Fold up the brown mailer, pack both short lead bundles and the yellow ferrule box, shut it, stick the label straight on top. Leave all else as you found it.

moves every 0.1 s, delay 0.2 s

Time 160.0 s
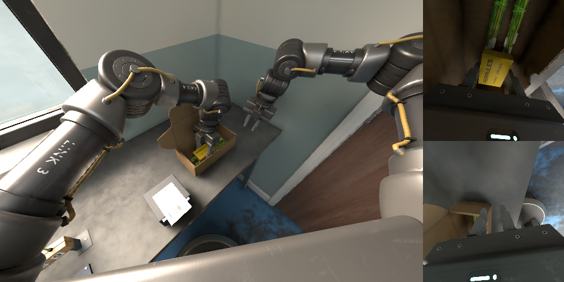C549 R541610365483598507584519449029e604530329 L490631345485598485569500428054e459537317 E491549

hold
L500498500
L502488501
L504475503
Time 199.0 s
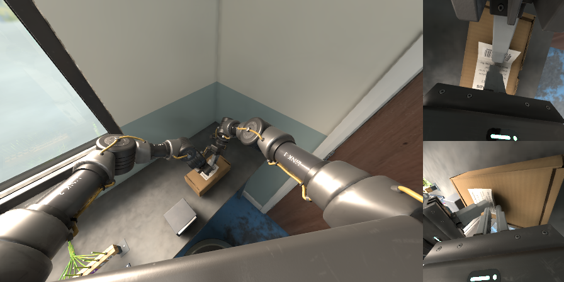C549 R502678359468581451559557557012e541585332 L496683354527593526569501427000e428588314 E491549

R516473518500504497500 L501495501
R523471519500507494526 L504486504
R524475518500511491500 L514484514
R522486513500515488508 L523492520e532493504
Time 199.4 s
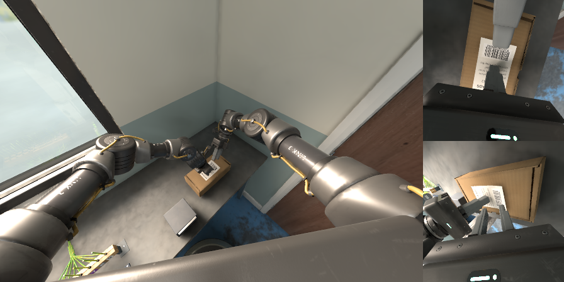C549 R508668365469582453564555554039e545576335 L496681354527593526569500428000e428586314 E491549

R523493512500518485500 L521503519
R525495513500520483504 L512511511
R520497511500517485500e497497500 L503514504
R513497508500513489500 L500511501
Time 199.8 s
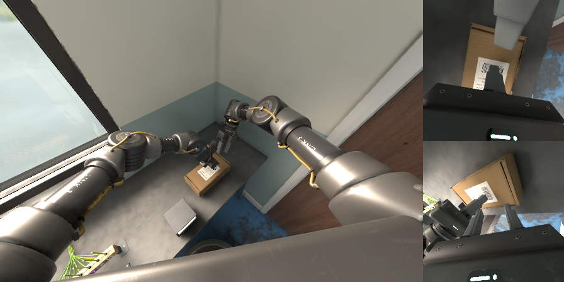C549 R517664371475588459584541536051e548570337 L503681361527593526569500427000e438586314 E491549

R506498504500507494500 L499507500
hold
hold
hold
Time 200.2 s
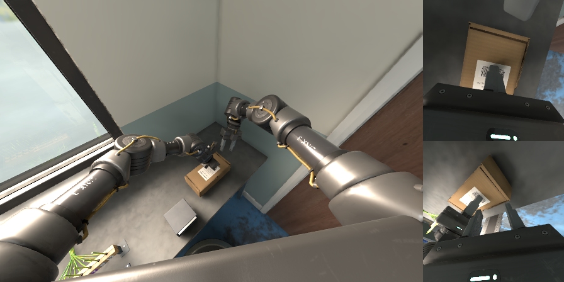C549 R521663373479590463591532525051e548570338 L504684362527592527569501428000e440588314 E491549

R500501501
hold
hold
L499492499
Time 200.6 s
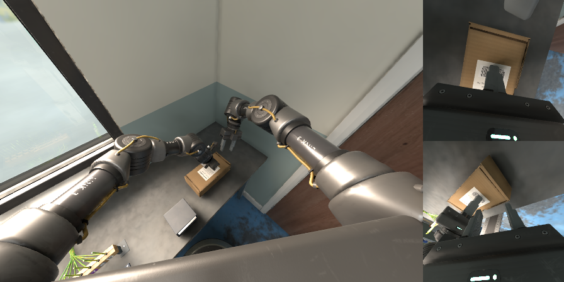C549 R521663373479590462591532525051e547570337 L504684362527593527569501428000e440588314 E491549

L497480497499500500524
L488467490
L477464477499500501539e458475508
L470468468e455477505
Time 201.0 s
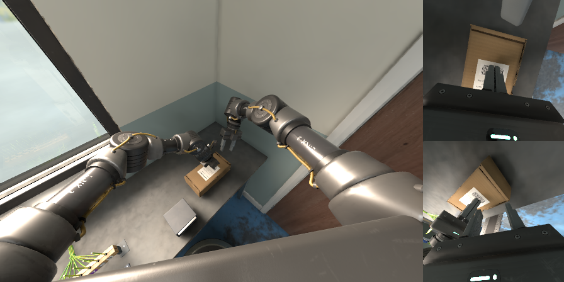C549 R521663373479590462591532525051e547570337 L501677359527593526569500428016e434584315 E491549

L467475462498500502522
L466482459497500503500
L465486457496500504512
L465488455495501504500
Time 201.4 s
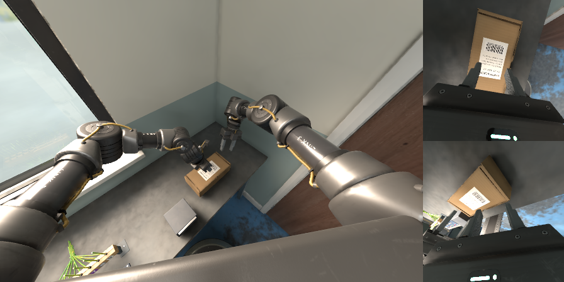C549 R521663373479590462591532525051e547570337 L490666346525594525569501428052e417576316 E491549

L466489457495500504506e472489495
L470491463496500504500e477489496
L477493472e484490497
L488497484e491495498
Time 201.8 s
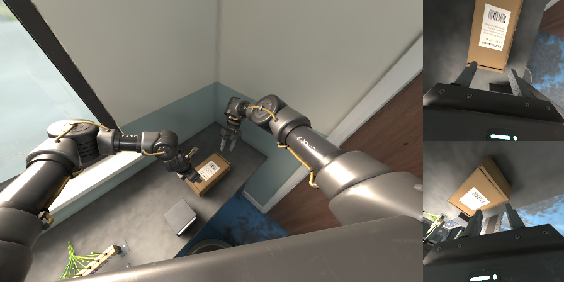C549 R521663373479590462591532525051e547570337 L476661329520596520569500428070e405572314 E491549

L496499495499500501500e498498500
L500500500
hold
hold
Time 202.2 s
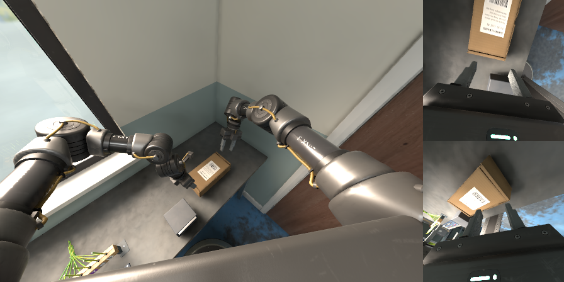C549 R521663373479590462591532525051e547570337 L473661325519597518569500428070e403571313 E491549

hold
hold
hold
hold
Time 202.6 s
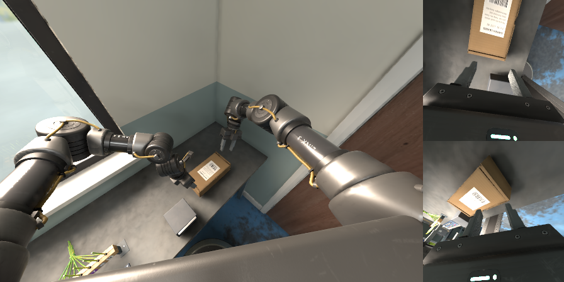C549 R521663373479590462591532525051e547570337 L473660326518597518569500428070e403571314 E491549

hold
hold
hold
hold
hold
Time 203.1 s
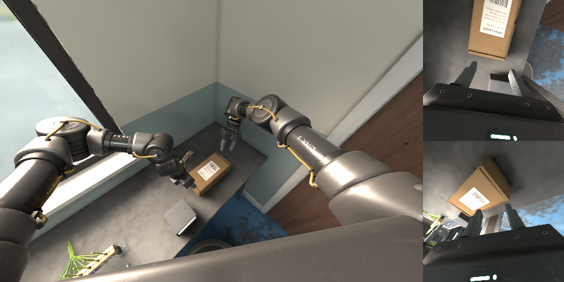C549 R521663373479590462591532525051e547570337 L473660326518597518569500428070e403571313 E491549

hold
hold
hold
hold
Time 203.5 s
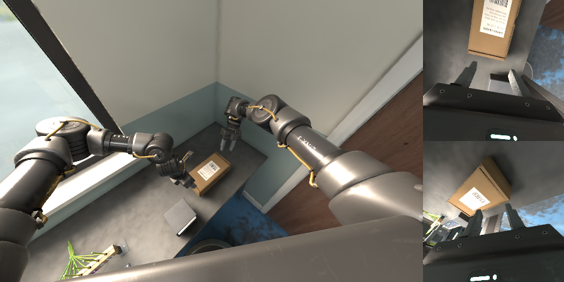C549 R521663373479590462591532525051e547570337 L473660326518597518569500428070e403571313 E491549

hold
hold
hold
hold
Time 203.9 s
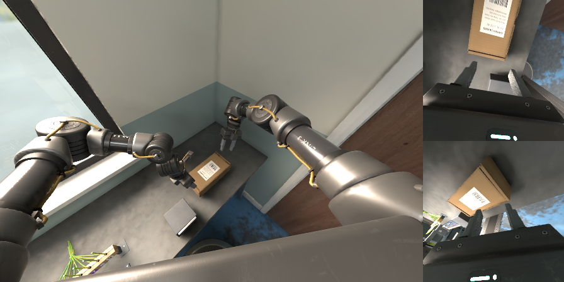C549 R521663373479590462591532525051e547570337 L473660325518597518569500428070e403571313 E491549

done
